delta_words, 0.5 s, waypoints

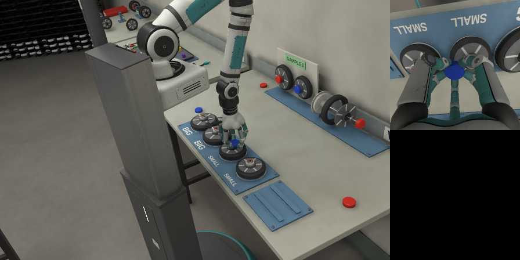R 23 860 1242, 0 100 1, 60 0 80, 35, tips 0 -25 146, 23 -8 146, 15 20 146, -16 21 146, -25 -8 146. Base. Camera 957, -9 53 85, 99 17 0

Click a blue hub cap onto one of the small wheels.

R right 47 down 4 near 85 tipaway 0 close 15t500525485i466512476m476473475r524471474l535509476
